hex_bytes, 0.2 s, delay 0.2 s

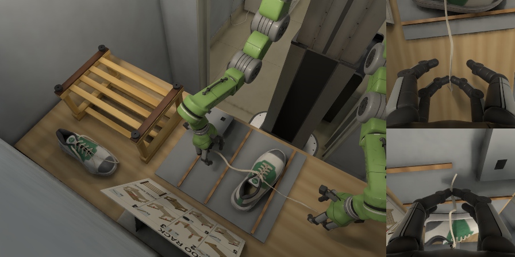R 29 951 432, 25 96 -14, 58 -3 81, 0, tips 18 -3 143, 18 8 144, -18 31 147, -18 -38 147. L 362 902 195, -19 97 13, 65 2 76, 53, tips 18 38 147, 18 -31 147, -18 -6 143, -18 6 143. Base. Camera 1024, -4 87 49, 100 4 0

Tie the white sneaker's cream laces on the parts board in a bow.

81F8057317F0797820FFF8008008008008008008008008008008008007D97FC805800800800949800800800800800800800800800800800800800800800
